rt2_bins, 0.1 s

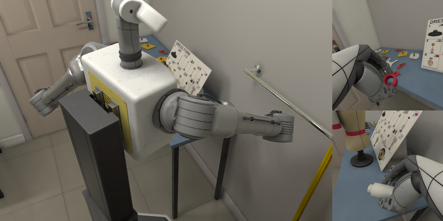R 502 131 902, -35 39 -85, 74 68 1, 28, tips 15 27 134, 27 71 135, 7 72 135, -11 47 60. L 341 705 1000, 49 -12 -86, -71 -63 -32, 28, tips 15 -30 134, 25 -74 135, 7 -74 135, -11 -46 60. Base. Camera -345 -645 1916, 49 59 -64, 77 -64 -1

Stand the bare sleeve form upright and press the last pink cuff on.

0 126 135 125 128 127 142 222 128 128 128 128 128 128 128 128 128 128 128 128 128 128 128 128 128 128 223 128 128 128 128 128 128 128 128 128 128 128 128 128 128 128
